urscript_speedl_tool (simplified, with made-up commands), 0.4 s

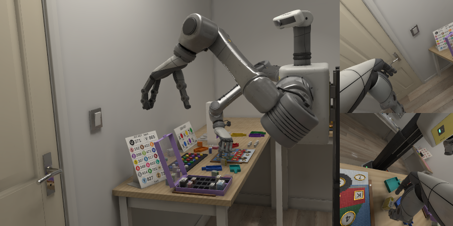R 252 556 1965, -18 98 -9, 40 -1 -91, 27, tips 14 21 134, 16 81 135, 7 47 80, -11 43 71. L -13 154 1127, 0 100 0, 93 0 -38, 104, tips 9 10 133, 25 -112 135, 7 -113 135, -11 -113 131. Base. Camera 609, -1 16 99, 100 6 0

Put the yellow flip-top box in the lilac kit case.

right: speedl(in_tool([0.007, -0.002, 0.041, 0.00, 0.00, 0.00]), a=5)
right: rq_move(184)
right: set_thumb([0.000, 0.000, 0.000])
right: set_index([0.000, 0.000, 0.000])
right: set_middle([0.000, 0.000, 0.000])
right: set_ring([0.000, 0.000, 0.000])
left: speedl(in_tool([0.000, 0.000, 0.000, 0.00, 0.00, 0.00]), a=5)
left: rq_move(0)
left: set_thumb([0.000, 0.000, 0.000])
left: set_index([0.000, 0.000, 0.000])
left: set_middle([0.000, 0.000, 0.000])
left: set_ring([0.000, 0.000, 0.000])
set_base([0.000, 0.000, 0.000])
